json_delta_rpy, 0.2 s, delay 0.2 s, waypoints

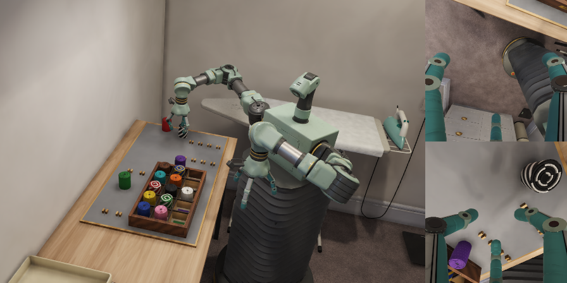R 233 -580 930, 0 0 -100, -90 43 0, 63, tips 0 -39 146, 34 20 147, -34 20 147. L 421 163 1127, 0 0 -100, 0 -100 0, 142, tips 0 82 147, 71 -41 147, -71 -41 147. Base. Camera 1242 890 2014, -54 -64 -54, -80 59 10

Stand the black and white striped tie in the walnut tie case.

{"right": {"position": {"x": -46.0, "y": -44.0, "z": -1.1}, "rotation": {"roll": 0.0, "pitch": 0.6, "yaw": 0.0}, "grip": 0.45, "thumb": {"thumb_x": 0.0, "thumb_y": -0.1, "thumb_z": 0.0}, "index": {"index_x": 0.9, "index_y": -0.1, "index_z": -0.1}, "middle": {"middle_x": -0.4, "middle_y": 0.3, "middle_z": 0.0}}, "left": {"position": {"x": 0.5, "y": 0.1, "z": -0.5}, "rotation": {"roll": 0.0, "pitch": -0.1, "yaw": 0.0}}}
